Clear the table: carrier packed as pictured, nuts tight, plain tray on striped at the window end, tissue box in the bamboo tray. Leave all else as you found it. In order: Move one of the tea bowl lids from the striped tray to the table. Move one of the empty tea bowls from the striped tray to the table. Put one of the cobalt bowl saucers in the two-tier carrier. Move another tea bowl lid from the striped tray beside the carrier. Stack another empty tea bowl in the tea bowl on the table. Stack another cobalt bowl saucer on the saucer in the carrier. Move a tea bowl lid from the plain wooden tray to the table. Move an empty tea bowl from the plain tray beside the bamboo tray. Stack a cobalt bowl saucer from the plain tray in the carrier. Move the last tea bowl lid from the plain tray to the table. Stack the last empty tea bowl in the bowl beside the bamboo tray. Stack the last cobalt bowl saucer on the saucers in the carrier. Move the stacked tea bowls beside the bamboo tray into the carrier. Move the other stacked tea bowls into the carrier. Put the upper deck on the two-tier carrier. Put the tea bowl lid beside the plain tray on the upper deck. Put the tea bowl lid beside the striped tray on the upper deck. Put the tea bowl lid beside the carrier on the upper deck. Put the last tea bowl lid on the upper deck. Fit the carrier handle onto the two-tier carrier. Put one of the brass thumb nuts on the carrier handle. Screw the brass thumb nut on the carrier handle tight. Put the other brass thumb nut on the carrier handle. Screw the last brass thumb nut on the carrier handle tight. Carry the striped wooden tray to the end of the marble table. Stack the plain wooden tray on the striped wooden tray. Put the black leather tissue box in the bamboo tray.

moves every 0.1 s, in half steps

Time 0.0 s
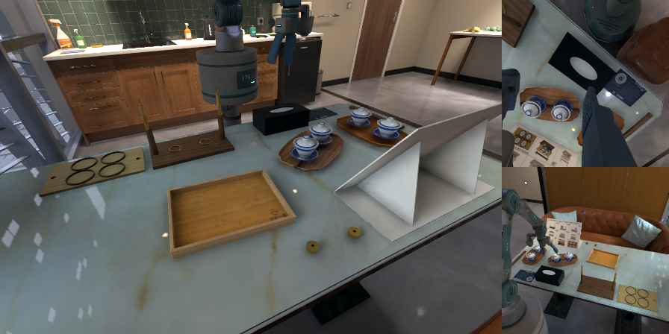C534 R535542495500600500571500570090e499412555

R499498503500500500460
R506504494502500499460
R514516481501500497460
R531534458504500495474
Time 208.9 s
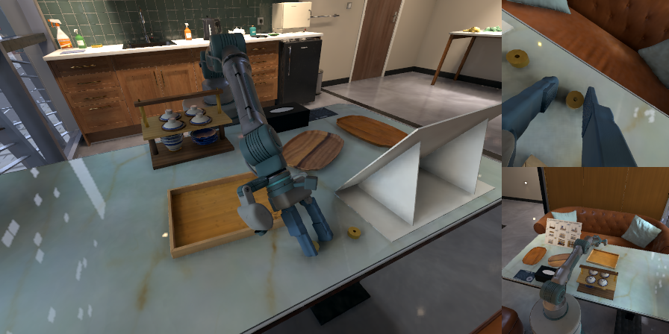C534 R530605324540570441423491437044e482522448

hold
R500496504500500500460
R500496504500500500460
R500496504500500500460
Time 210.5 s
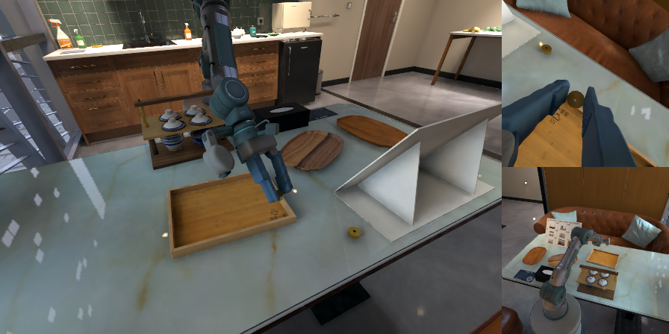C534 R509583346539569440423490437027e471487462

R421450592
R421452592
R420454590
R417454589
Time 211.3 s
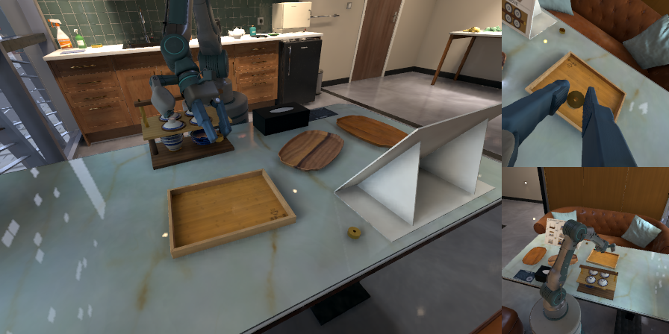C534 R473563383540570440423490437027e454458493

R411460583
R411462583
R410460584
R410460584
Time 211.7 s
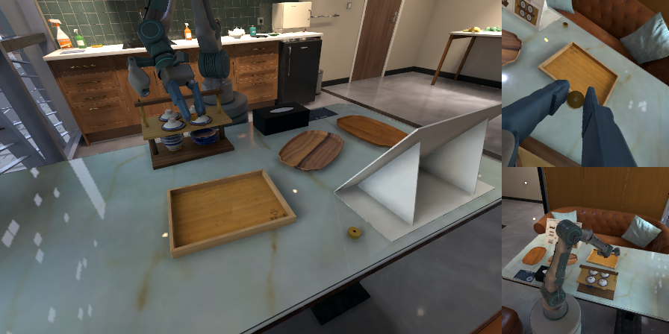C534 R454555401540570440423490437027e448451510

R409460583
R409462583
R409462583
R409460583
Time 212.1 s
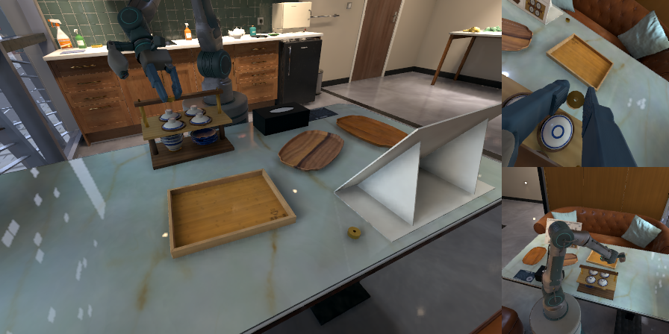C534 R435547419540570440423490437027e446447524

R410460582
R409464580
R406470575
R400492551
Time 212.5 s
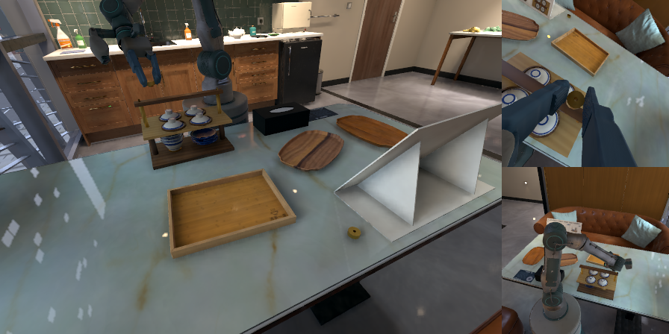C534 R415540435539570440423489437027e447446532

R401518523
R418530504
R443526497
R472514499
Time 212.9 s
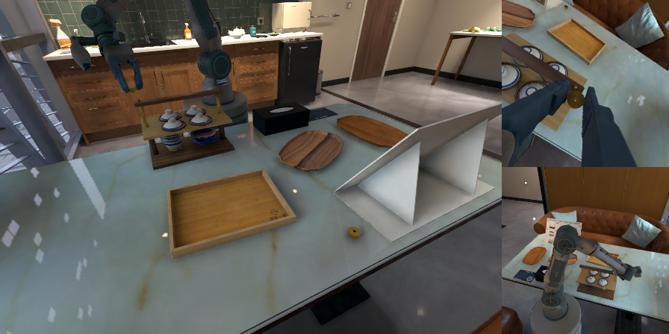C534 R400546436540570441423490437027e436449526

R491502500
hold
hold
hold
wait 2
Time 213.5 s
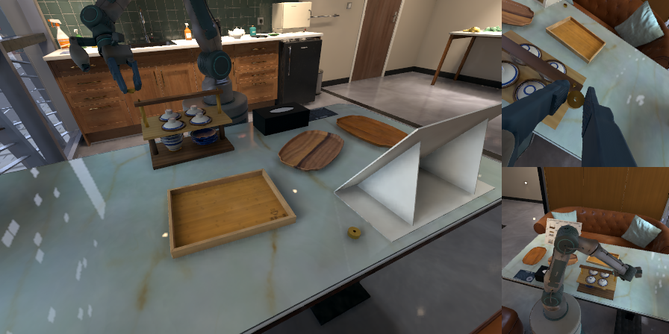C534 R399546436540570441423490437027e435449525

R501498502
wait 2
R505500497
R512502493
R520504487
R526504481499500498500
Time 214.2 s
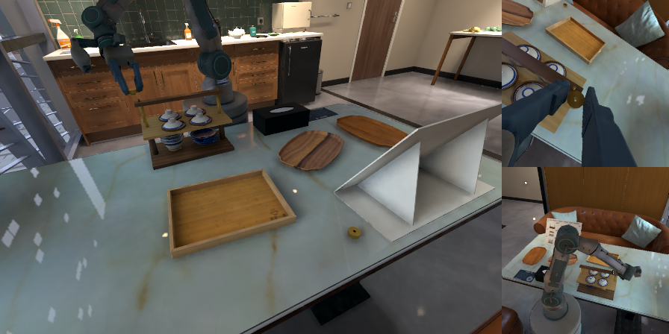C534 R402547434539570441423490437027e435449525

R529506477
R525506479
R517508489
R506508499
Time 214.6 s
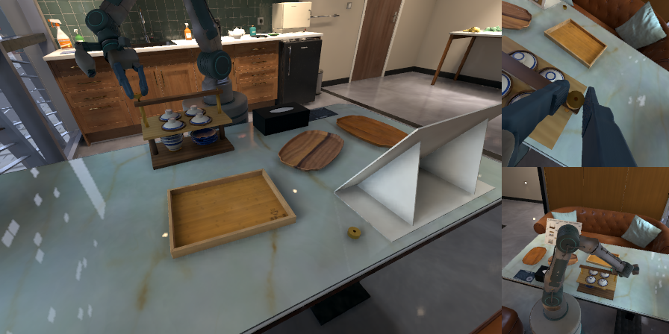C534 R407549430540570441423490437027e436449523

R501506502
R501504502
hold
hold
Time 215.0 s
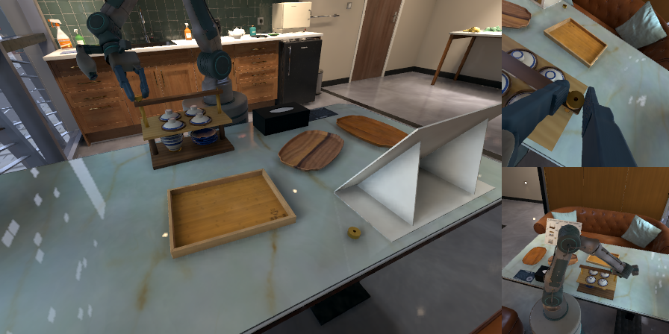C534 R407551430540570441423491437027e435450522

hold
R501498502500500500515
hold
hold
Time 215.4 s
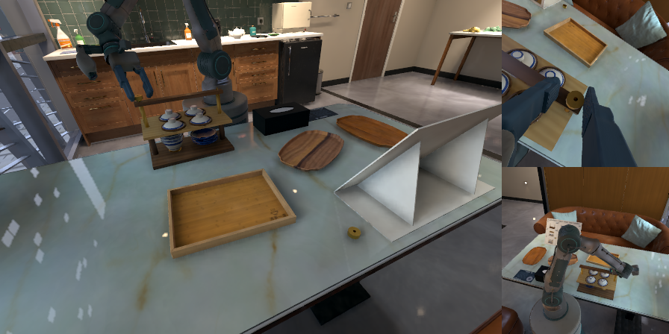C534 R407551430540570441423491437042e435450522

hold
R501490502
R498478501500496500500
R499474503502474504500
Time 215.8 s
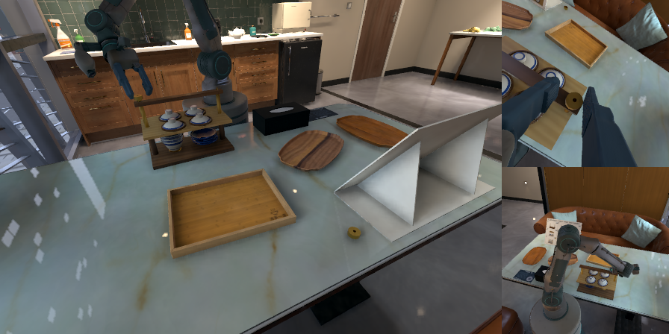C534 R406548430542570442425490434042e436449523

R504484507506440511500
R507496512509412516500
R507500517508400518500
R504500520503396519500
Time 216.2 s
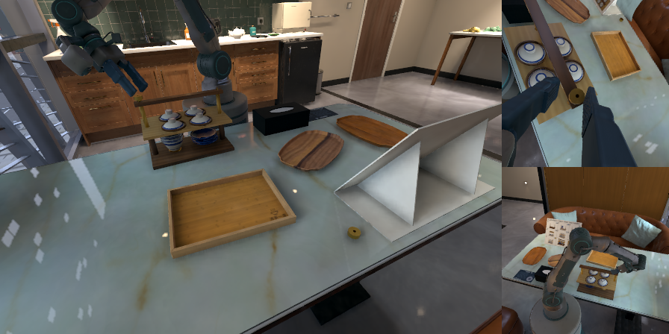C534 R407547432558579480481489402042e428455511

R504502520499394519500
R501502518495394521500
R500502516493396520500
R498500517489396517500
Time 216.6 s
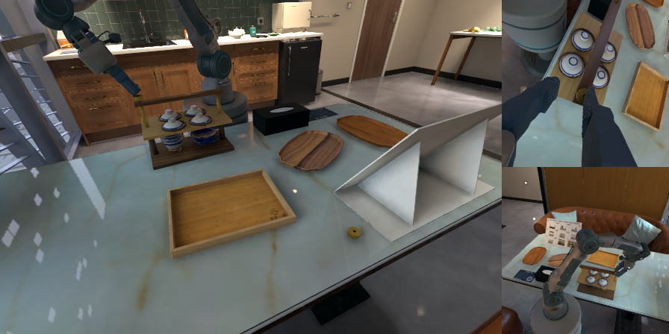C534 R407548435545587519557488419042e427460499

R497500515485396515500
R497500511483396511500
R496500509482396508500
R496500509480396504500
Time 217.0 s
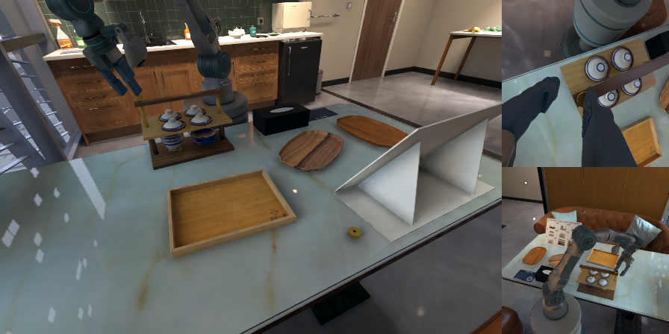C534 R406548437516593532598488484042e434459498

R496500509479398500500
R497500506479398495500
R497500504480396493500
R500498504481396490500
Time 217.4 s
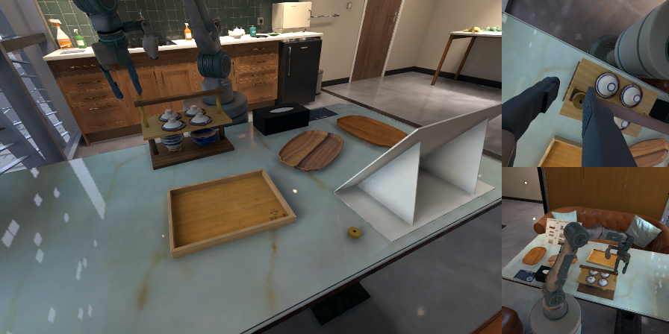C534 R406549438498597522580488559042e441454505

R503498505483398486500
R503498505487398484500
R503498505490400482500
R503498505495414482500
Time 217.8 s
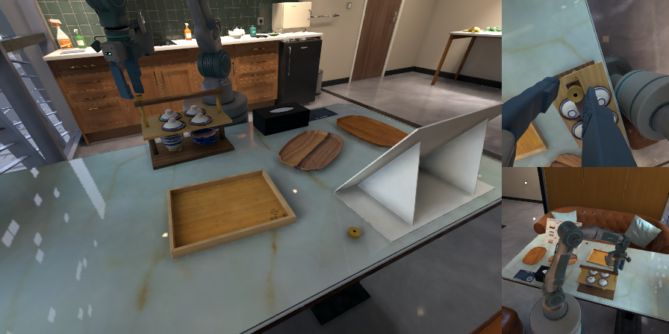C534 R407549438498599511516489598042e443451512

R503498505498438488500
R502498504499464494500
R502498504499486498500
hold
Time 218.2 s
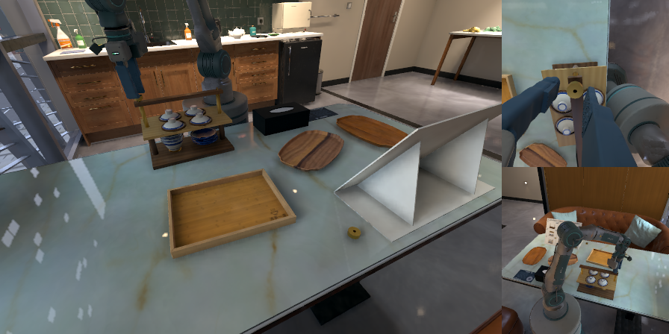C534 R407549439499599510493490599042e443451513

hold
R499496503
hold
hold
R499496503
hold
R500496504
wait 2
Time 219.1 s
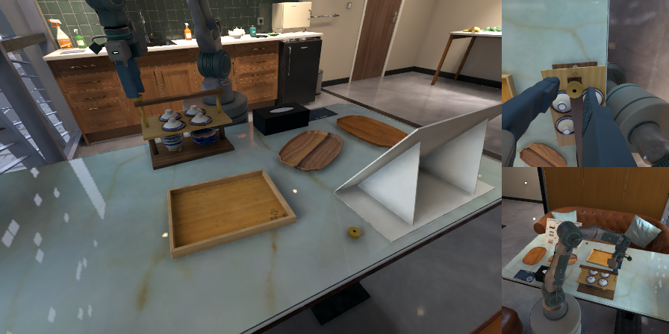C534 R407549439499599510493490599042e443451513

R499508503500500500495
R500516500
R499516498
R501510497500500500463
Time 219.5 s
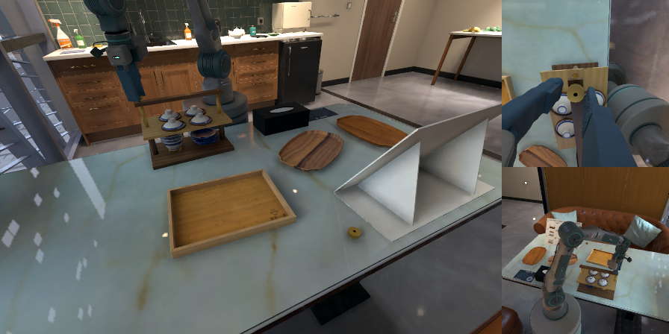C534 R407552438499599511493489599032e443451512

hold
R502500504
hold
R502500504500506500500
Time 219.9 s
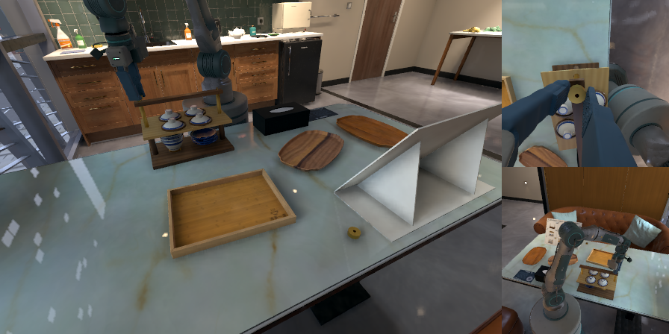C534 R407552438499599511494489599026e442451511

R506500503500544500500
R512500500500586500500
R513500499500606500500
R511500496499610498500
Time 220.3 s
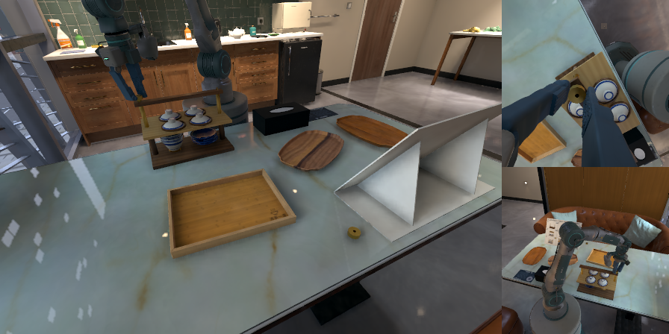C534 R409552437505599509552489584026e442451511

R511500494499610498500
R510500492500610500500
R506500490500612500500
R503500489500612500500
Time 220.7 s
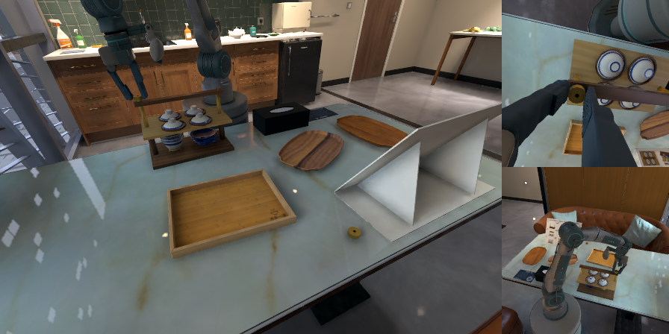C534 R411552435510599502598489519026e442451512

R501500490500610500500
R499500489500610500500
R495500491500610500500
R493500492500610500500
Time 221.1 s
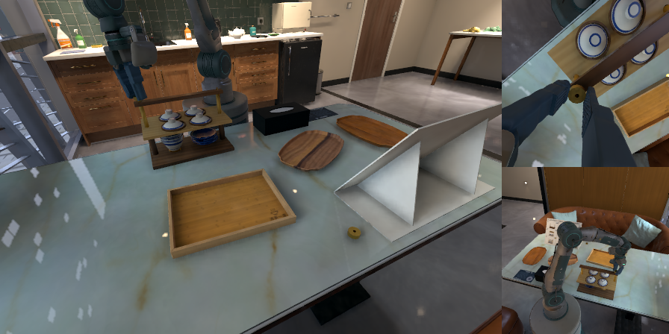C534 R410552432509599495581490442026e442450514

R490500494498612501500
R488500495498612501500
R487500498500610500500
R487500501500610500500
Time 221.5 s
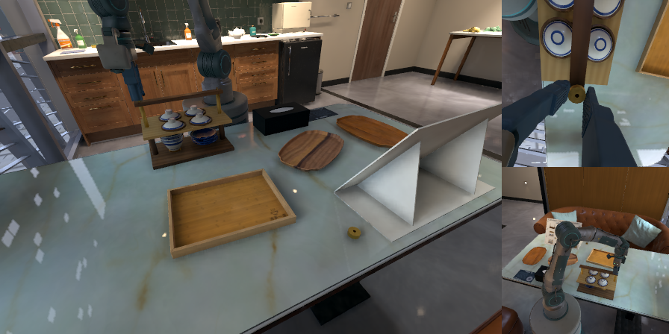C534 R408552431502599490513490401026e443450516

R487500505500610500500
R488500507501610502500
R487500509501610502500
R489500513500610500500
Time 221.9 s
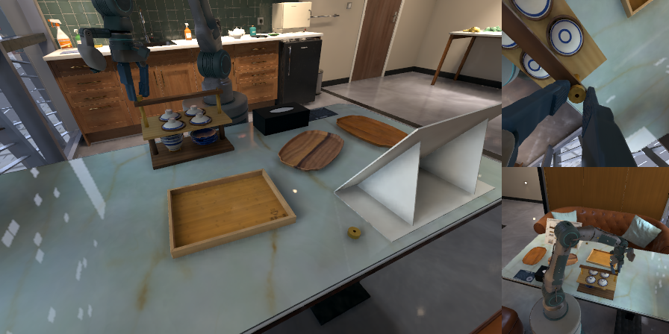C534 R405552432493599492437489423026e444449516

R492500514500610500500
R493500516502610499500
R496500518502610499500
R500500516501604502500
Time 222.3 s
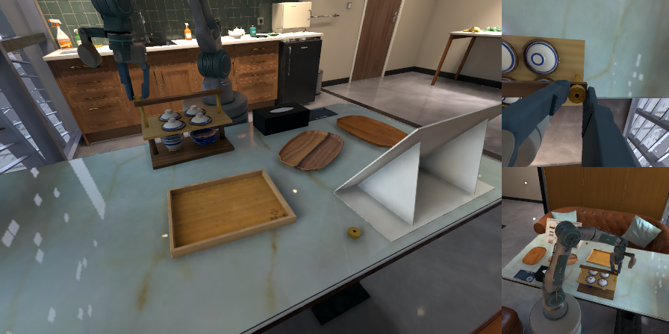C534 R404552434490599499401490493026e444450515

R500500512501566502500
hold
hold
R500500504500500500500
R500500504500500500511
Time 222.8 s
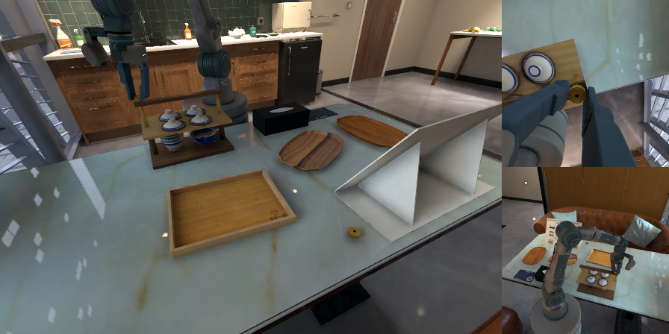C534 R404552435490599501401490512026e444450514

hold
R502500504
hold
R501498502500492500500
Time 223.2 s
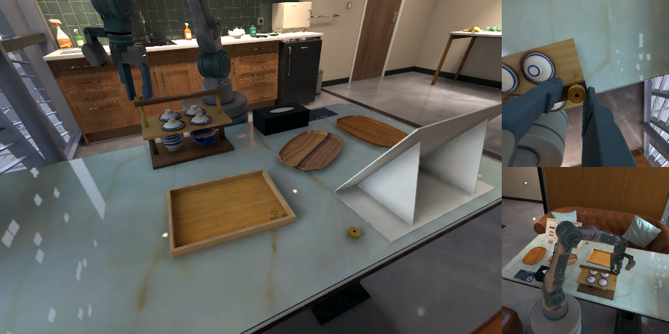C534 R403553435489599501401489512037e444450514

R498496496500454500500
R497496490499412498500
R499496487499392498500
R505496488500388500500
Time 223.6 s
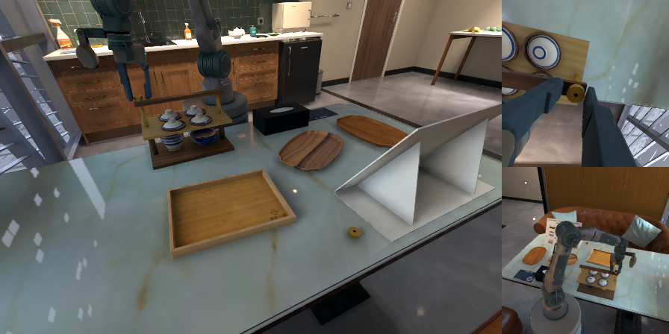C534 R403553433491600496409490459037e444450515

R510496490498388501500
R514496492499388498500
R515498494499388498500
R517498498499388498500
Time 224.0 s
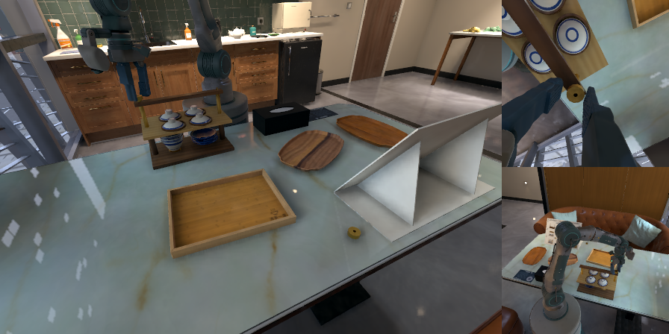C534 R406552430497600491470490405037e444450516

R517498502497388499500
R516496505497388499500
R515498510499388498500
R514498513500388500500
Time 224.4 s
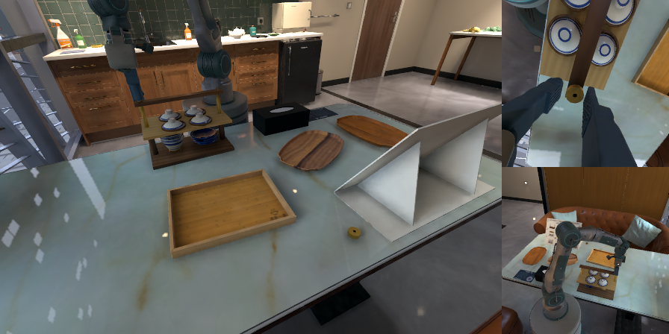C534 R409552431505599491550490414037e443450515

R512498514500388500500
R510496515499388498500
R505498518499388498500
R503498521500388500500
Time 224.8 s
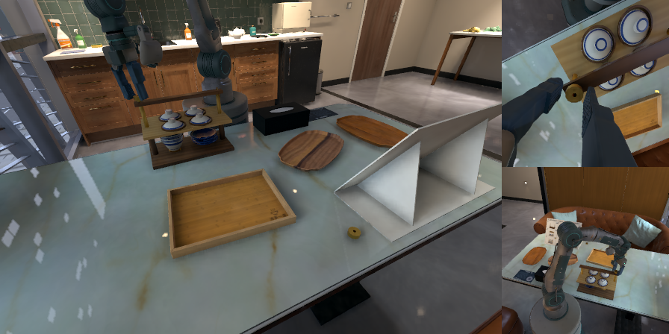C534 R411552433510599498597489480037e442450514

R500498521500388500500
R497498520500388500500
R492498518500390500500
R488496516500390500500
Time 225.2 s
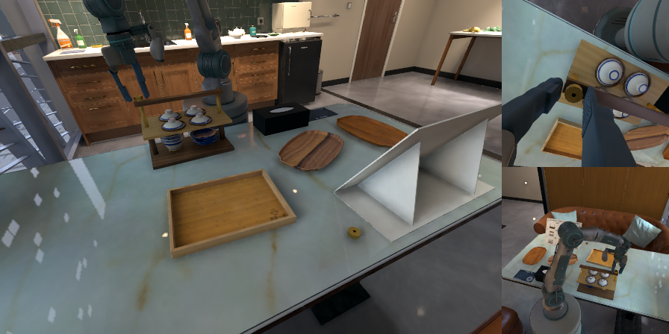C534 R411552437509599506580490559037e442451513

R486498512500388500500
R485498510500388500500
R484498509500388500500
R484498504500388500500
